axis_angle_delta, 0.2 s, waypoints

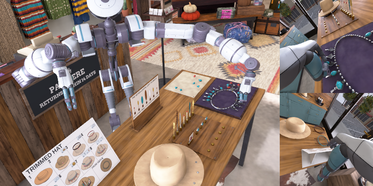R 720 -325 388, 0 0 -100, 100 0 0, 119, tips 21 -14 152, 30 130 154, 6 130 155. L 690 743 38, -3 1 -100, -76 65 3, 0, tips 24 -43 133, 27 -71 136, 9 -54 85. Base. Camera 1797 -195 1067, -81 17 -56, 27 96 -10

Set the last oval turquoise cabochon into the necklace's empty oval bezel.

right position: -0.1 0.0 0.0; rotation: 0.97 -0.20 0.12 0.1; thumb: 0.0 0.0 0.0
left position: 0.0 0.1 0.0; rotation: 0.55 -0.83 0.11 0.6; gripper: 0.0; thumb: 0.0 -0.3 -0.1; index: 0.0 0.3 -0.1; middle: 0.0 0.0 0.0
